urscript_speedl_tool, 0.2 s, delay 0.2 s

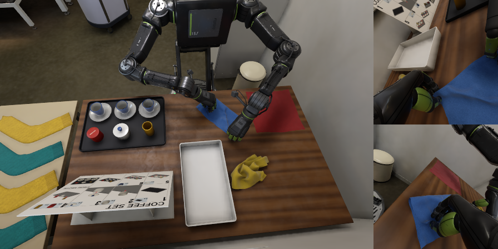R 116 779 501, 5 100 0, 100 -5 1, 6, tips 15 37 124, 21 58 125, 4 58 125, -12 59 122, -27 57 109. L 239 779 342, 14 99 7, 70 -15 70, 5, tips 15 -38 124, 21 -58 125, 4 -58 125, -13 -55 121, -28 -59 110. Base. Camera 802, 1 90 44, 100 -1 0

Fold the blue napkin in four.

speedl(in_tool([-0.001, -0.007, -0.001, 0.00, 0.00, 0.00]), a=5) # right
rq_move(199) # right
set_thumb([0.000, -0.014, 0.000]) # right
set_index([0.000, 0.014, 0.000]) # right
set_middle([0.000, 0.016, 0.001]) # right
set_ring([0.000, 0.018, 0.000]) # right
set_little([0.001, 0.015, -0.003]) # right
speedl(in_tool([0.000, -0.010, 0.000, 0.00, 0.00, 0.00]), a=5) # left
rq_move(198) # left
set_thumb([-0.001, 0.009, 0.003]) # left
set_index([0.001, -0.011, 0.002]) # left
set_middle([0.000, -0.011, 0.001]) # left
set_ring([0.000, -0.011, 0.000]) # left
set_little([-0.002, -0.012, 0.002]) # left
set_base([0.000, 0.000, 0.00])
